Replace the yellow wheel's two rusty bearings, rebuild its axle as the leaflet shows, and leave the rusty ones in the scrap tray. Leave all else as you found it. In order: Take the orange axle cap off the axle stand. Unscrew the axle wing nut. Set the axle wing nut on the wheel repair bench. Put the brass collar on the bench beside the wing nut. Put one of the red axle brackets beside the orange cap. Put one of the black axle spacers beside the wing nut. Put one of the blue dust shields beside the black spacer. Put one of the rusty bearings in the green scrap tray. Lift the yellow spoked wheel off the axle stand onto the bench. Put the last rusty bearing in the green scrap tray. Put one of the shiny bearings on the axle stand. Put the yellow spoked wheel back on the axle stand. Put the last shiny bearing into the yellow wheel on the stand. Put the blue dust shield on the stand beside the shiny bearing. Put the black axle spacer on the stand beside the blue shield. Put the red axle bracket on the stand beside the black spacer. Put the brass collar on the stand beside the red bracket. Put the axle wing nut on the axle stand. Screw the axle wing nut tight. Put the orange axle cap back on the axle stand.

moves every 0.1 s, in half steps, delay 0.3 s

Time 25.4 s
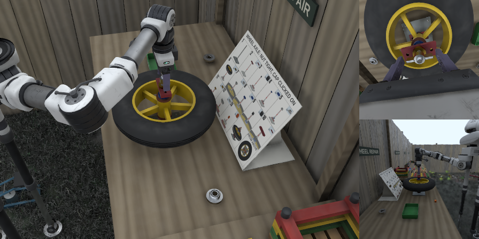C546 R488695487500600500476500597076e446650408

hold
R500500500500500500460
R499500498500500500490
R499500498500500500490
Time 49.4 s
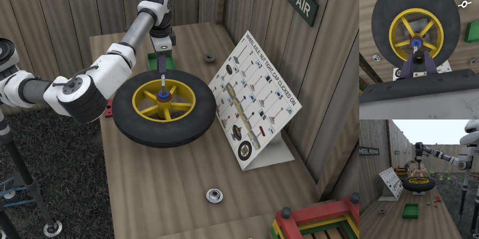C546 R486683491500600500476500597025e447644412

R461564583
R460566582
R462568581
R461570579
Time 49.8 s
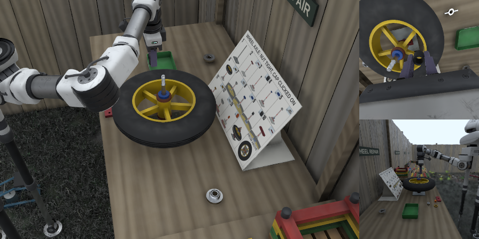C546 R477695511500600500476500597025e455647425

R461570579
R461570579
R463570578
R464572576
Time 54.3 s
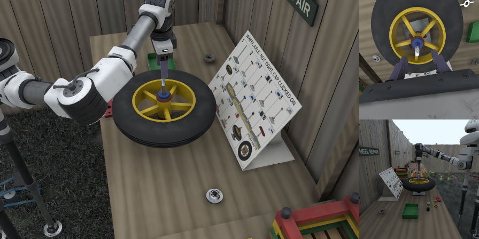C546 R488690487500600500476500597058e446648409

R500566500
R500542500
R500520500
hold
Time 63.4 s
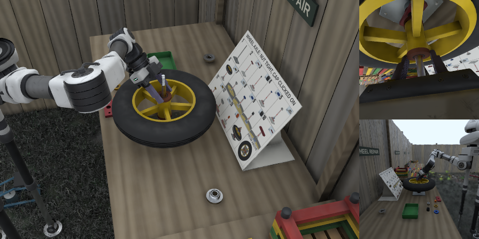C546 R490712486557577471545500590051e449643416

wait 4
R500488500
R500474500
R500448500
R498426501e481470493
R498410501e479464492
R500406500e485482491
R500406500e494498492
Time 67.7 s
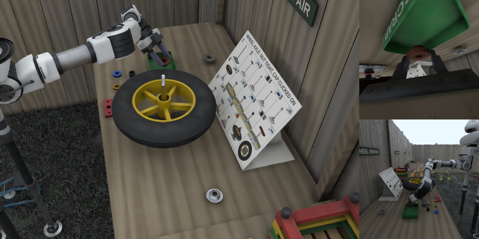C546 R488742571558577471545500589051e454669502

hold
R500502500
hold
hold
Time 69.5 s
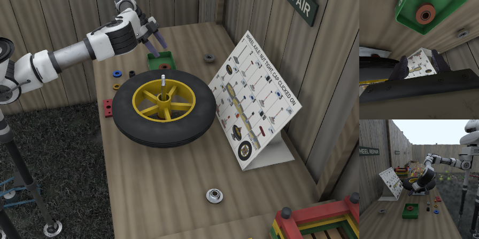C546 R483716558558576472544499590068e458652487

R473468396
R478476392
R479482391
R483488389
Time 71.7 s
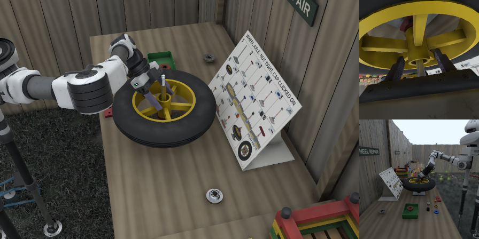C546 R490717486557577471545500590073e450645417

R500500500500500500460
R500500500500500500490
R500500500500500500490
R500500500500500500490
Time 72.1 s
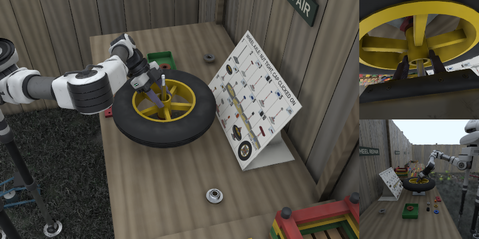C546 R490717486557577471545500590048e450645417

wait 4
R500492500
R500482500
R500464500
R500440500
R499420503e483468492
R495404502
R495398502e481470491
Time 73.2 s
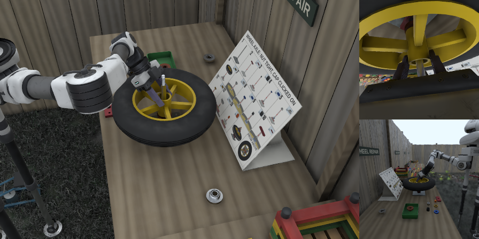C546 R490713486556578471545501589048e448642416

R496400502e491492489
R498404501e492494488
R500406500e486476493
R497404499e480462500
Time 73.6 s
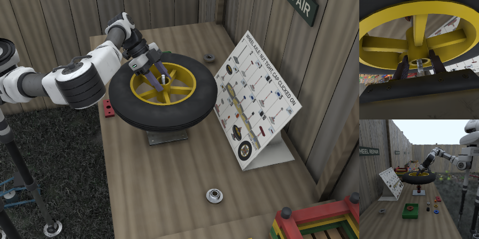C546 R490697486556578471544501590047e445637415

R496406500e481462502
R496414502e484468503
R497426497e483472501
R493440479501504497500e477478488
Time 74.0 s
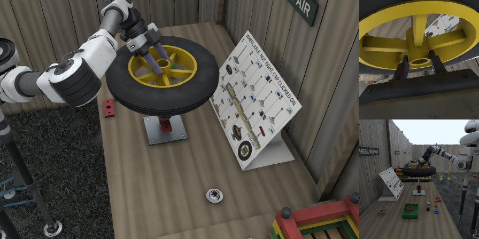C546 R490677486556577471544501590047e442632414

R487450457501510497500e470482472
R478460431499514498500
R471468412498516496500
R468478400499518498500
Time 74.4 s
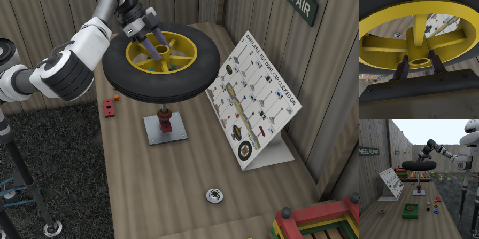C546 R489665482556578470547500588047e438628411

R468490396499518498500e429500435
R469504398497518499500e427504436
R468516400497520499500e434514440
R471528406500520500500e440526444
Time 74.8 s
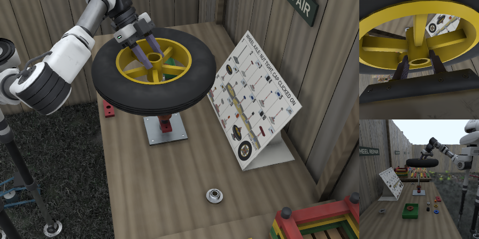C546 R483662462552577464557499582047e426629398

R472540409500518500500
R474554417497518499500
R474564428498520501500
R477574440500520500500
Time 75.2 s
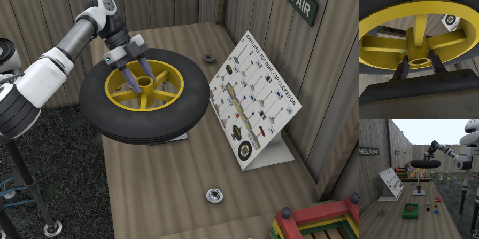C546 R478670442547577457567499574047e412635385

R481580447500518500500
R482584455498516501500e482524484
R484588464498516501500e493522490
R486590473500518500500e506526495
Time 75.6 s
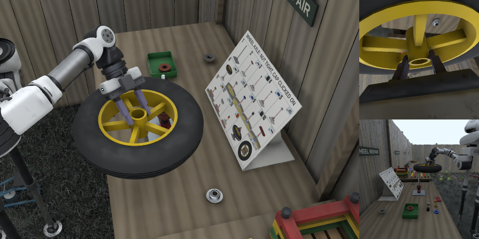C546 R474684429542577451576499565047e405640380

R488594479501518502500
R492594486501516502500e527518506
R491594491498516501500e536506512
R493588494498516501500e540518511
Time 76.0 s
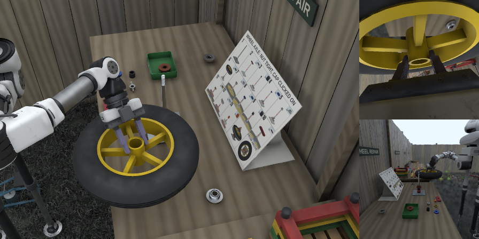C546 R471708421534577446585499553047e404649376

R493580499498514501500
R495562502500508500500
R495544502500504500500
R497526503
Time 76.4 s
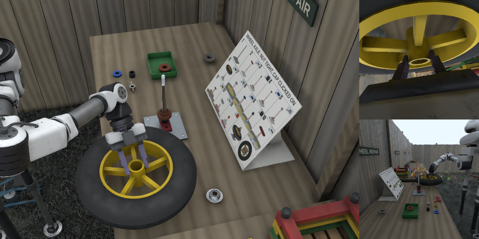C546 R470729419527576442591500542047e412654378

R498522501498500501525
R498510501498500501500
hold
hold
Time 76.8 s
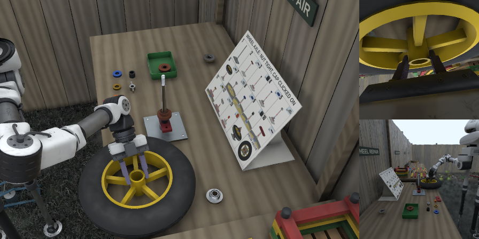C546 R470738418526577441591500541048e415659379

hold
hold
hold
R500500500
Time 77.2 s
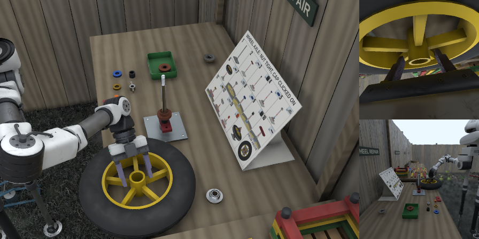C546 R470737419526576441591500540072e415659379

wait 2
R500484500
R500466504
R501452517500496500500
R503452536500488500484e508480507
R509460568500480500500e536466527
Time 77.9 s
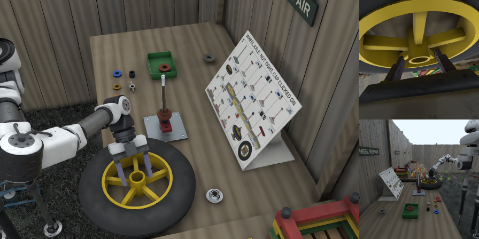C546 R470735419526576441591500540072e415659379

R511474598500474500500e563454546
R512482615500470500500
R511486618500468500500
R512490615501468502500
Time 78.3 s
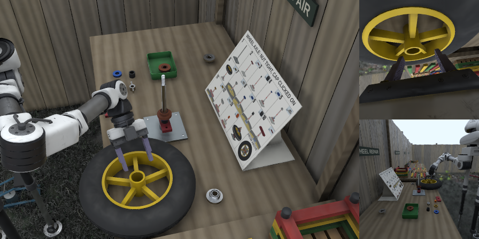C546 R471726432534576445585500552070e422650385

R513492617503468501500
R515494616502468499500e567510571
R515494616500468500500e564512574
R517496615500470500500e560510580
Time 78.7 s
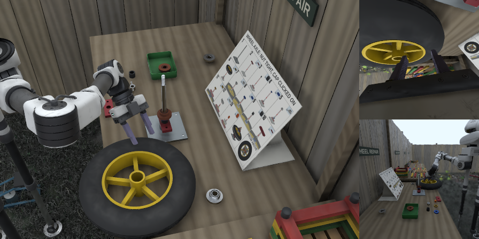C546 R474724456545577454571500570056e438649398

R519498614500470500500e553506579
R523504599502472499500e540508565
R529510575502476499500e526508548
R542522529500486500500e511514515
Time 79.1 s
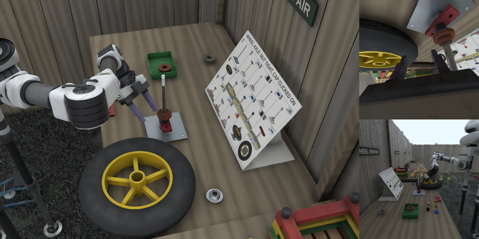C546 R477723480554576465554501584056e451651415

R551532490
R545530478
R531520482
R516510491
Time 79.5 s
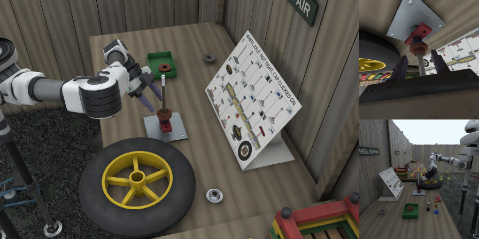C546 R484726489558576471544501590056e454652421

hold
hold
R500498500500500500460
R500498500500500500460
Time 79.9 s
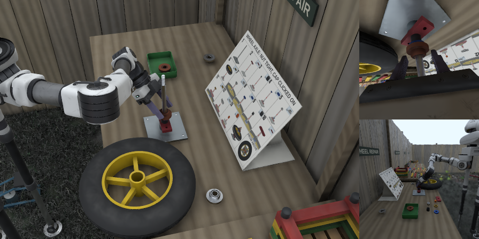C546 R490730486558577471544500590056e453654418

R500500500500500500460
hold
hold
R500500500500500500460
R500500500500500500466
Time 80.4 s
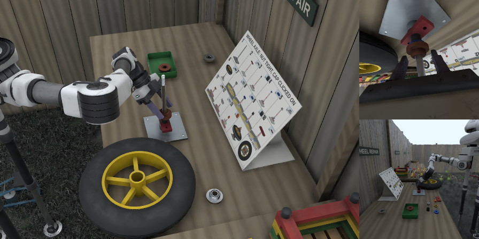C546 R490730486558577471544500590053e453654418

hold
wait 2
R500484500
R500462500
R500430500
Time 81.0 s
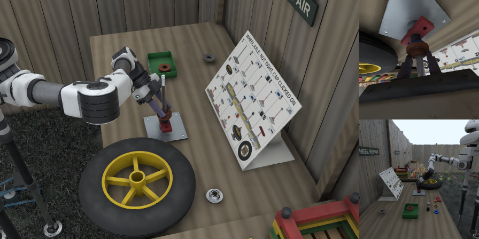C546 R490730486558577471544500590034e453654418

R500404500
R498388501e476450485
R498386501e474450486
R500386500
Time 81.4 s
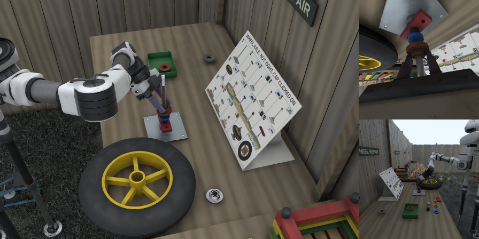C546 R490720486558577472544500590034e450647416

R500386500
R500394500
R500412504502500499500
R497454532502504499500
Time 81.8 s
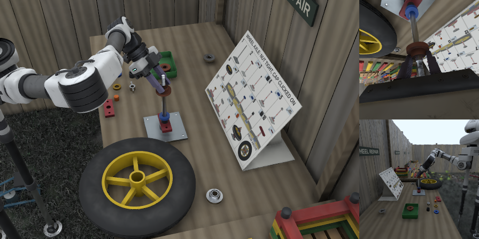C546 R490696486558577471544500590034e444636414

R494496564500506500500
R493528591498508501500e552506597
R491544603500510500500
R490550605500510500500
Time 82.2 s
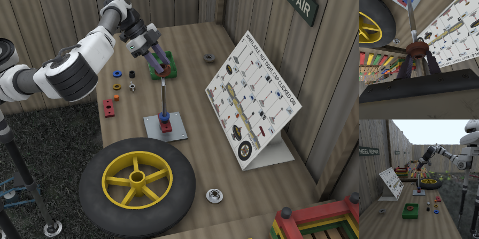C546 R489682488557577472545499589034e443631416

R490550605500510500500
R489552606502510499500
R488552604502510499500
R490552603500510500500
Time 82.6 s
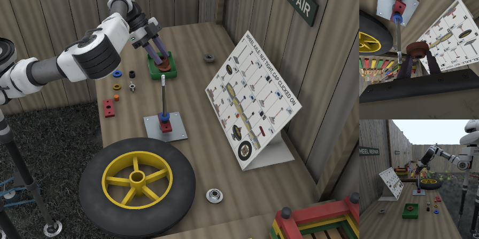C546 R488689509555577467551501586034e454633438

R490554603500510500500e510550614
R490554603500510500500e500550612
R490556603502510499500e484530615
R489554602502508499500e475528614
